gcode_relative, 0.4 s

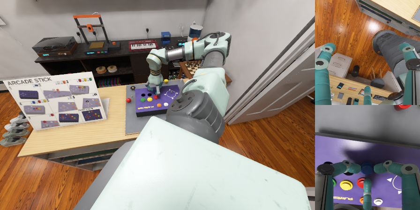R 314 -532 84, 0 0 -100, -97 -24 0, 31, tips 0 -24 132, 20 12 132, -21 12 132. L 403 206 472, 0 0 -100, 0 -100 0, 142, tips 0 82 147, 71 -41 147, -71 -41 147. Base. Head -62 52. Camera 59 -69 604, 28 -55 -79, -89 -46 0

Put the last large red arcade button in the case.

T1 G91 G1 X18.2 Y-72.1 Z13.9 A-0.1 B0.0 C3.9 S36.4
